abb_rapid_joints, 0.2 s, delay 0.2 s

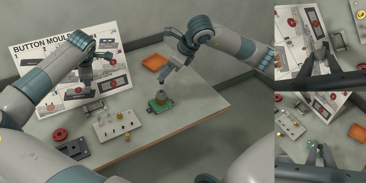R joints 64 28 -54 119 -118 100 36, 599 -63 169, 33 26 -91, 62 -78 0, 18. L joints 81 38 -79 97 -117 81 135, 745 210 146, 42 -2 -91, -88 22 -41, 41. Torso joints 684. Base. Camera 52 300 761, 63 -29 -72, -43 -90 -1
T_ROB_R: MoveAbsJ [63.8,28.1,-54.5,119.0,-118.2,100.1,36.0], vmax, fine, tool0;
T_ROB_R: g_MoveTo 18.3;
T_ROB_L: MoveAbsJ [81.2,38.3,-79.1,96.6,-116.6,81.4,134.8], vmax, fine, tool0;
T_ROB_L: g_MoveTo 41.1;
Set_torso [684.0];
Set_base [0.0,0.0,0.0];

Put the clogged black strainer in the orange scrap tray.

T_ROB_R: MoveAbsJ [65.5,27.9,-54.3,103.0,-124.3,95.7,34.4], vmax, fine, tool0;
T_ROB_R: g_MoveTo 10.6;
T_ROB_L: MoveAbsJ [81.3,38.3,-79.1,96.7,-116.6,81.4,134.8], vmax, fine, tool0;
T_ROB_L: g_MoveTo 0.7;
